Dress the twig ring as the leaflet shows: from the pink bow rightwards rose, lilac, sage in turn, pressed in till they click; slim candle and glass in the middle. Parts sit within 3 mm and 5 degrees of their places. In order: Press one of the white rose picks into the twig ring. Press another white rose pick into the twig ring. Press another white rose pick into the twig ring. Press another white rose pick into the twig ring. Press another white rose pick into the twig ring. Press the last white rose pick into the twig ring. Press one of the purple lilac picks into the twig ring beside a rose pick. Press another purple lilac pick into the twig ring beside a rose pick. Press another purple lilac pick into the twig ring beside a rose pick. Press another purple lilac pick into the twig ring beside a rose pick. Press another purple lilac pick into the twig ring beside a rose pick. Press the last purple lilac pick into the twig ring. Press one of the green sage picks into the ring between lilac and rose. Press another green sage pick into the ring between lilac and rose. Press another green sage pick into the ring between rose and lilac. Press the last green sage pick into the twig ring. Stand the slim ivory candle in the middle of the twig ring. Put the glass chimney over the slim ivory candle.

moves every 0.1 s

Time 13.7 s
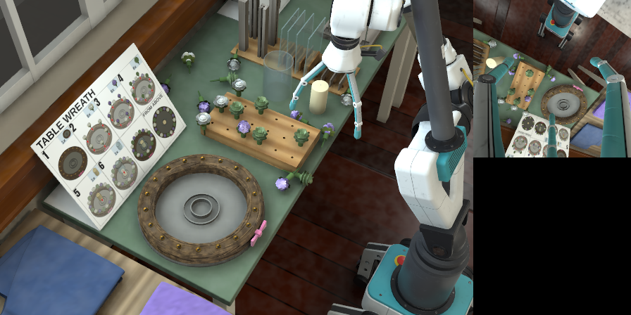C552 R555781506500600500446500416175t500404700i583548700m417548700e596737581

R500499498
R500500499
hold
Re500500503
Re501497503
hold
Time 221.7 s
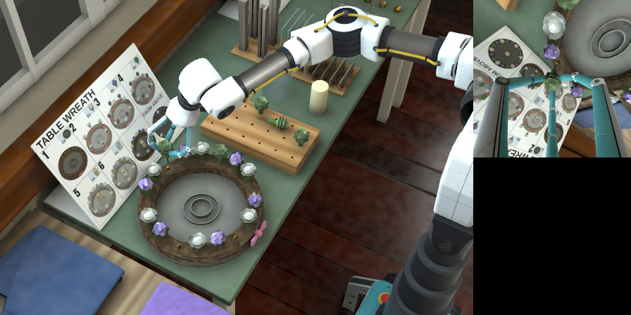C552 R450828517463593509478500402034t500476698i521512699m481512699e564755542

R501499499500500500500
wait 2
R500499498
R500500498499500500500t500525491i467480485m531481486
R501502498498500500500t500533488i459475479m539476480
R502504499496500501500i458474478m540475479
R502505499496500501500t500532488
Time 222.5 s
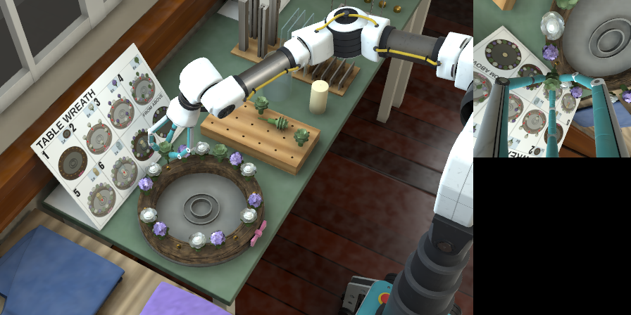C552 R451830517463593506478497403033t500477698i520512699m481511699e564756543

R501506498i458473478
R500506497498500500500
R500507498
R501506498
R501506499
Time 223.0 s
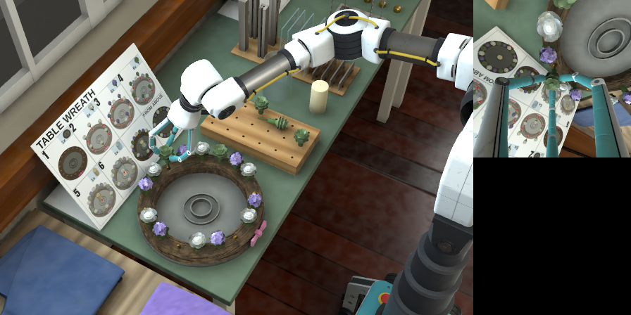C552 R451833516463593503478495403033t500477698i520512699m481511699e565758543

R501506498
R500506499
R501506499
R501506499
R501506499
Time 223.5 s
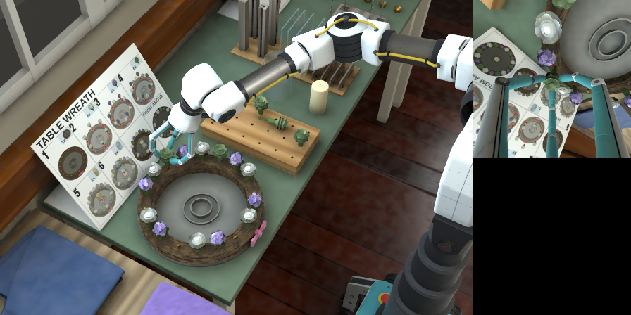C552 R451836516462593503478494403033t500477698i520512699m481511698e565760543

R501506499
R501506499
R501506499i459472477
R501506499
R500506498
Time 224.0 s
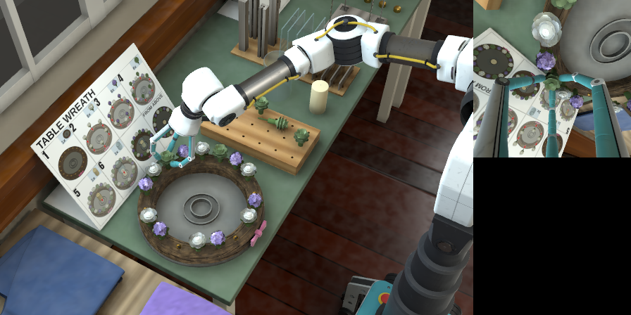C552 R451839516462593503478495403033t500477698i520512699m481511698e565762542

R501506498
R501506498
R501508499
R501510499
R501512499
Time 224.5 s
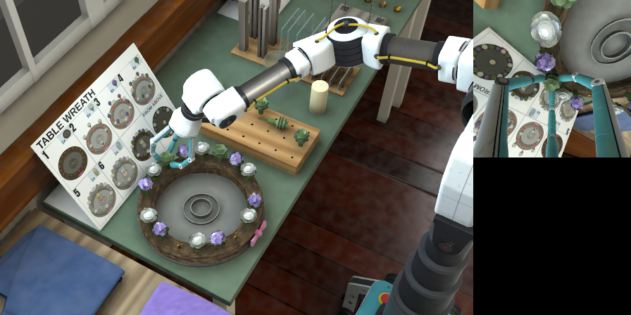C552 R450840516462592503478494403033t500476698i520512698m481511698e565763542

R501512499i460472479m541477480
hold
R500500499500500499500t500533488i459476480
hold
hold
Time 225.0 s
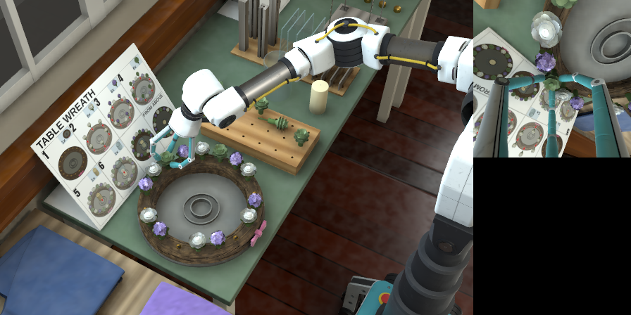C552 R450840516462592503478495403033t500476698i519512698m481511698e565763542

hold
hold
hold
R500499499
hold
hold
Ri458474479
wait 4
Rt500528490i464478483m535479484
R501500498t500512497i484490495m515491495
Rt500499500i500500501m500500501
R501501498t500499500i501501500m499501500
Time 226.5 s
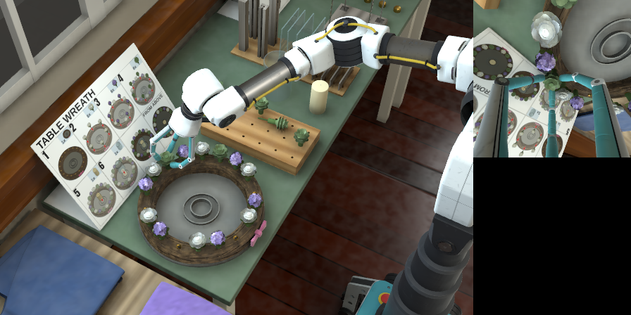C552 R450840516462592503478494403037t500475698i521513699m480512699e565763542

R501501498t500499500i501501500m499501500
hold
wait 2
R501499498
R505491499
R511480499500500499500t500500499
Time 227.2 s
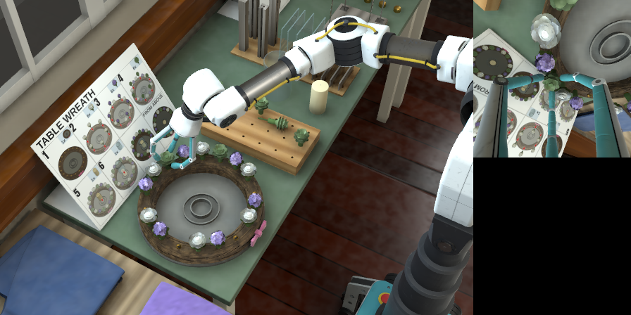C552 R451839516462593503478495403039t500473698i522514699m478513699e565763543

R527473504499498498500m502499499
R545472510497495497500t500498500i502501500m498501500
R562479518494493495500t500497501i504502500m495503500
R572486522493491495500t500497502i504502500m495503501e553494556
R577492524492491494500t500497501i503501500e560494554
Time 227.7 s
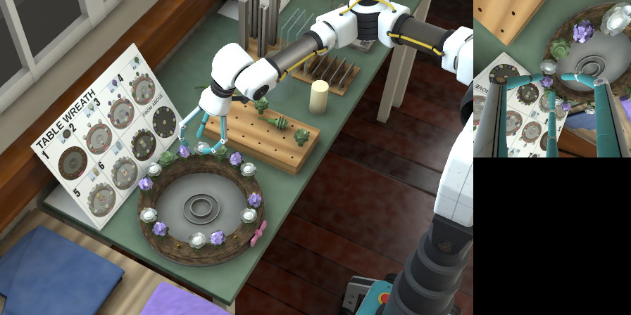C552 R475830522467594495486489402047t500470699i525516699m474515699e580759561

R579494524493491494500t500498501m498501501
R579495524493491494500
R579496524493491495500
R580496524493492495500
R580495524493492495500
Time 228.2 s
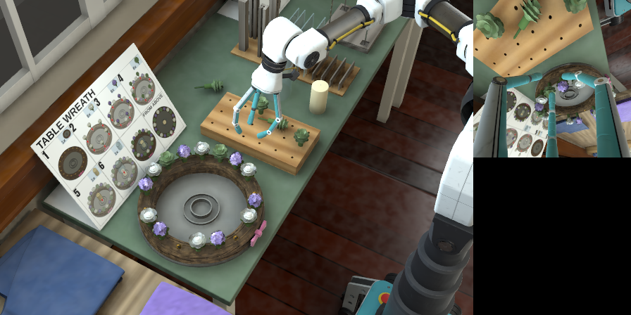C552 R510828532474595481497480402049t500469699i526516699m473515700e610757580

R579496524492491495500
R576497523492491495500e573489517
R568499520492492495500
R557501516494493496500
R539507508495495497500
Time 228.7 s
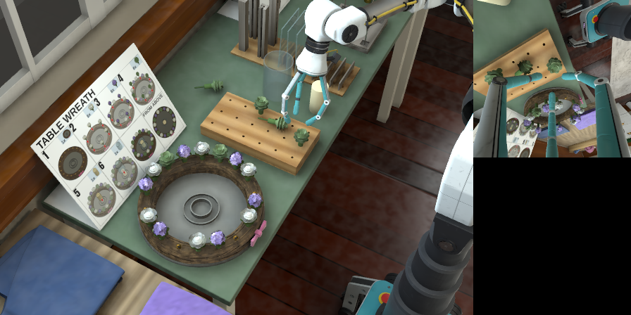C552 R541828540482593468507469405049t500469699i526516699m473515700e640754587

R521512501
R508511497
R502506497500499499500
hold
hold
hold
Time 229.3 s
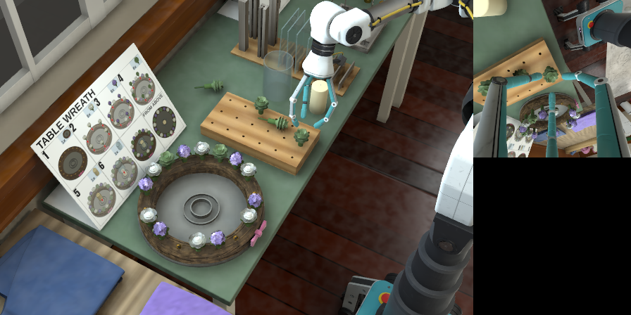C552 R545831540484593466509467406049t500469699i526516699m473515700e644755587

R499507496
R497514494500500501500
R497520492
R497521493
R497518493
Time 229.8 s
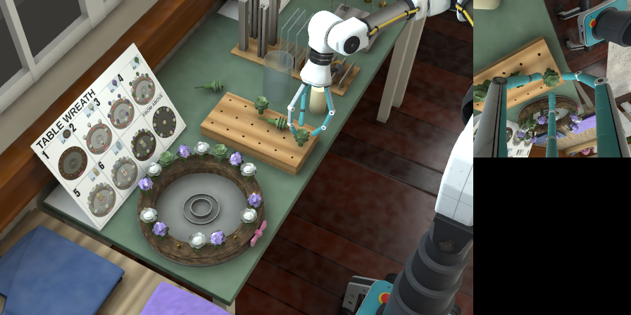C552 R543838538484593466509467406049t500469699i526516699m473515700e643758586

R498514494t500503500i499499500m503498499
R498507496501500501500t500505500i497498500m505497499
R499503497t500505500m505497500
R500500498t500505500i497498500m504498500
Rt500505500i497498500m500500501
